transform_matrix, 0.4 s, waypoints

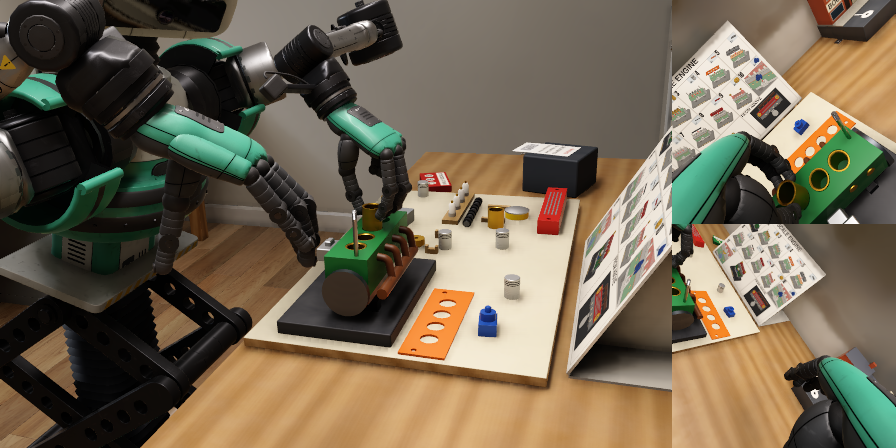R 458 -398 1028, 0 1 -100, 87 50 1, 96, tips 15 -12 123, 21 106 124, 4 106 125, -13 107 122, -28 104 102. L 454 -20 944, -1 0 -100, -99 17 1, 19, tips 15 -29 124, 24 -63 125, 6 -63 126, -10 -42 56, -22 -42 51. Base. Camera 759 -907 1256, -35 87 -34, 93 36 -6
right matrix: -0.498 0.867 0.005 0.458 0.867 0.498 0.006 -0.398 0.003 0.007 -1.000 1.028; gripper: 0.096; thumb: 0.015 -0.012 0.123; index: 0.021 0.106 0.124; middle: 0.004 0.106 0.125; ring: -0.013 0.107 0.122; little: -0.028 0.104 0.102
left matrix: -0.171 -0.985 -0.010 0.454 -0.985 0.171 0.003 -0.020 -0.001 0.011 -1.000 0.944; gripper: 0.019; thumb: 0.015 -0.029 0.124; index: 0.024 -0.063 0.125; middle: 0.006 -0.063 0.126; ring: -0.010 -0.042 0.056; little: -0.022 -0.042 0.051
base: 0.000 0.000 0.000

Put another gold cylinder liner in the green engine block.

right matrix: -0.498 0.867 0.004 0.459 0.867 0.498 0.006 -0.398 0.003 0.007 -1.000 1.028
left matrix: -0.171 -0.985 -0.010 0.454 -0.985 0.171 0.003 -0.020 -0.001 0.011 -1.000 0.941; gripper: 0.004; thumb: 0.015 -0.043 0.120; index: 0.023 -0.058 0.123; middle: 0.006 -0.056 0.122; ring: -0.010 -0.043 0.056; little: -0.021 -0.041 0.051
